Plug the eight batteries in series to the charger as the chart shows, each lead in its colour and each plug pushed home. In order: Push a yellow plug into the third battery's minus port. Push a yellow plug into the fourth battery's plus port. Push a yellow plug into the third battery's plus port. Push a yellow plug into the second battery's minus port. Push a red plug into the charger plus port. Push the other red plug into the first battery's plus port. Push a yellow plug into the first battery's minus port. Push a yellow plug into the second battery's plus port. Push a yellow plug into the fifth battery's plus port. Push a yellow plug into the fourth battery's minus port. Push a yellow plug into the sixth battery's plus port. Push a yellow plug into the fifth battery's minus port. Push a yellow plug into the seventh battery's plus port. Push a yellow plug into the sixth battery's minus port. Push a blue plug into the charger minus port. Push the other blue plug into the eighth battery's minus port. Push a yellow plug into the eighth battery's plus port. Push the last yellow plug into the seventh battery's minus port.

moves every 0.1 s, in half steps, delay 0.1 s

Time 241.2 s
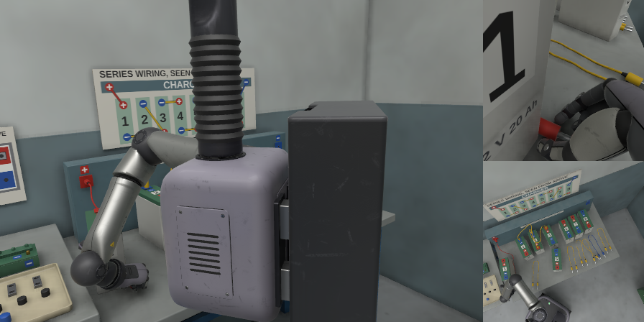C512 R425618447471580553587500549012t513523604i513556605m506537562r492534556e445529450

Ri501496500
Rt500502500i501496500
Rt500503500i500495500
Rt500504500i499500500
Rt500502500i500497499r500500499
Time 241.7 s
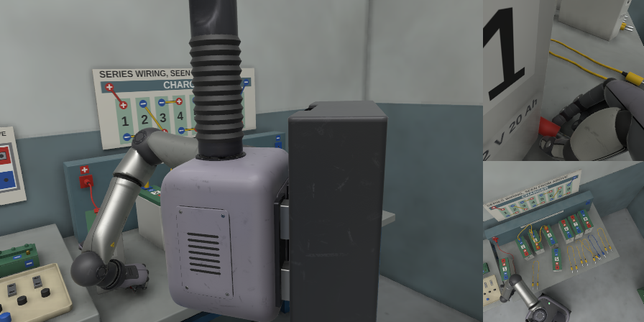C512 R425618447471580553587500549006t512526604i513552606m506537562r492534556e445529450

R502498498t500506498i501493497m500500498r500500498
R512498503t501509497i502488496m500500497r500500497
R523496505500502500500t501510496e513500515
R541494511t501511497m500500497r500500498e521496523
R554494516500504500500m500500497r500500498e530494531
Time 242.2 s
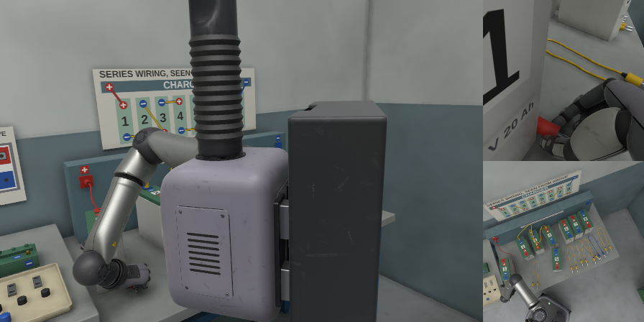C512 R426618448471580553587500549005t512526604i513550605m506537560r492534553e446529451

R563496522500506500500r500500498
R564498525500506500500m500500497r500500498
R556500523500506500500
R545502518m500500497r500500498
R528500511500504500500
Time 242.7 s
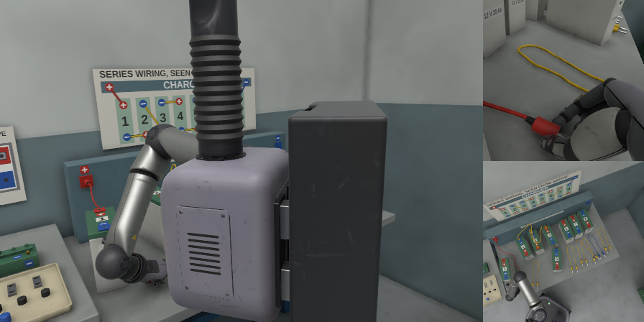C512 R438617452472580554589500546005t512527604i513550605m506537556r492534551e452528457

R515500505
Rm500501498r500501498
hold
hold
hold
Rr500501499
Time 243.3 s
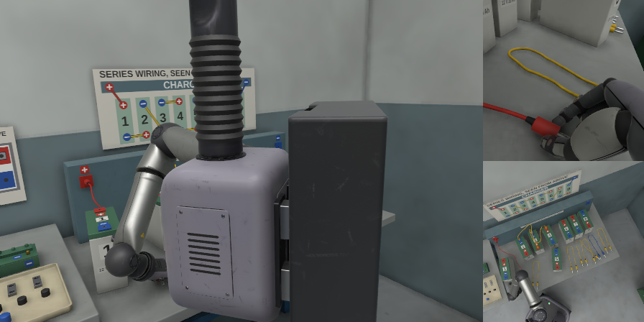C512 R441618454473580554590500544005t512527604i513550605m506538553r492535548e454528459

Rt501505499i501495499
R500498498t501500500i500499500r500500501
R500496498t500498500i500501500r500499501
Rt500497500i500503500
Rt500497500i500504500
Rt500493500i499509500m500500502r500500502
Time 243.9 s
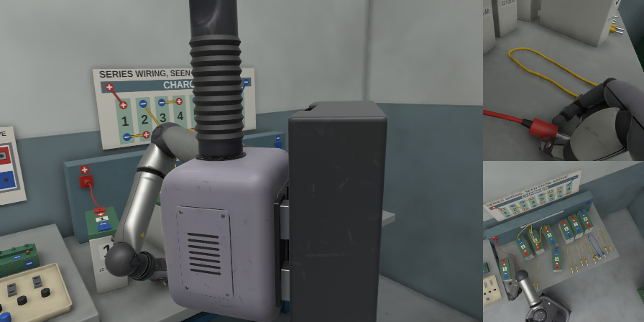C512 R441617454473580554590500544009t512524604i513553605m506538553r492535548e454528459

Rt500488500i499513500m500499506r500499504
Rm500498506r500499505
Rm499499506r500499505
Rm499500504
Rt501499500m500500503r500500502
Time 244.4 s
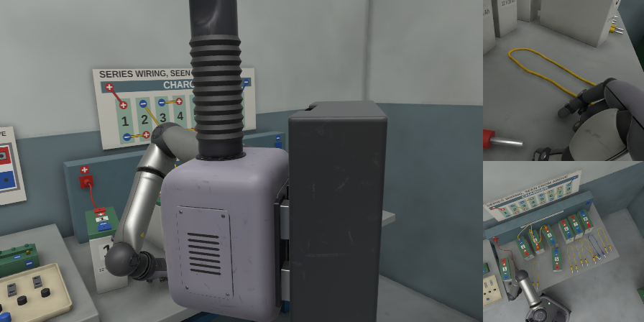C512 R441617454473580554590500544026t512512604i512566605m505536560r492534554e454528459

Rm500500502r500500501
R500492498
R500480498
R499456496
R494428492496498501500
R475410474483492504500
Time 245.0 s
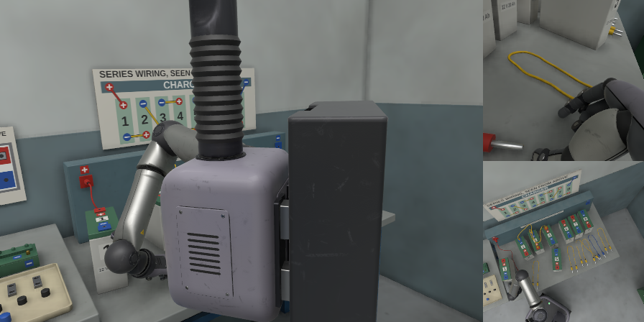C512 R441615454473580554590500544027t513512604i512566605m505536562r492534555e455526459

R446406447461482508500
R425412423444472512500
R414418411435464516500
R414422411434456520500
R419426414437450525500
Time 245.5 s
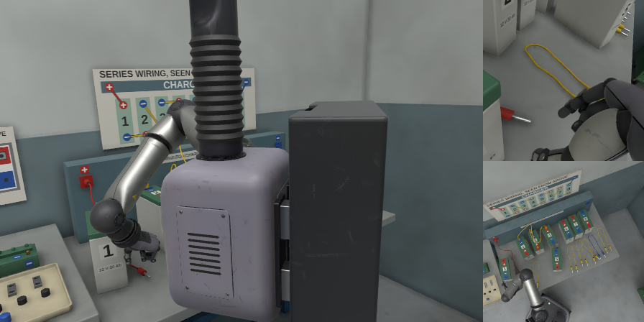C512 R431598443464589528583518553027t513512604i512566605m505536562r492534555e465514463

R426428420440446529500e567502532
R431432427445444535500
R435434436450442540500
R436436447455442545500
R442438458462442551500
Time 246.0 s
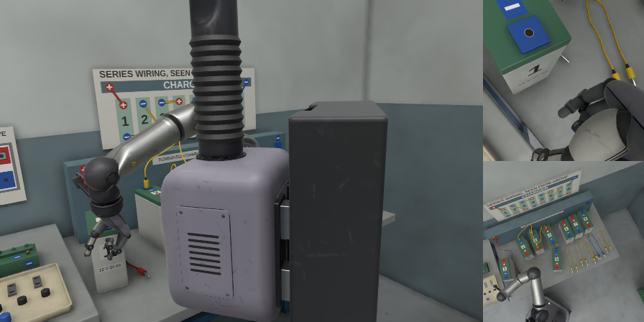C512 R415584426446581475554556563027t513512604i512567605m505536562r492534555e477513468

R445438469469444556500
R449438480476446562500
R455440492483448566500
R460442505490454570500
R467444519498458573500
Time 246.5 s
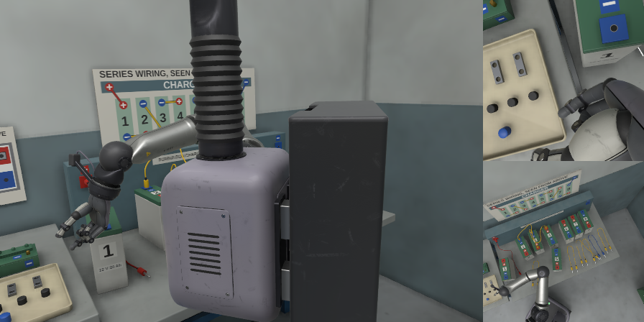C512 R404571418439549437502580560027t513512604i512567605m505536562r492534555e490520473

R474446531505464577500
R483450539513468579500
R493456548521474579500
R503462552527478578500
R512468556532482577500
